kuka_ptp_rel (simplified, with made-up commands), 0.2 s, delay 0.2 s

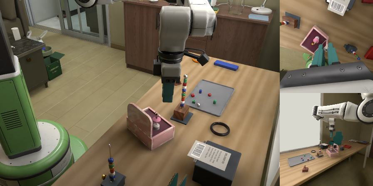R joints 42 97 96 78 -98 -86 86, 392 -545 995, 0 0 -100, -44 -90 0, 15. Torso joints 394. Base. Camera 60 -1052 1413, 36 75 -56, 90 -43 0

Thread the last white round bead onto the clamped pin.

PTP_REL {A1 6.43, A2 -0.32, A3 -0.06, A4 -4.36, A5 0.06, A6 -0.61, A7 -2.14}
GRIP(10.8)
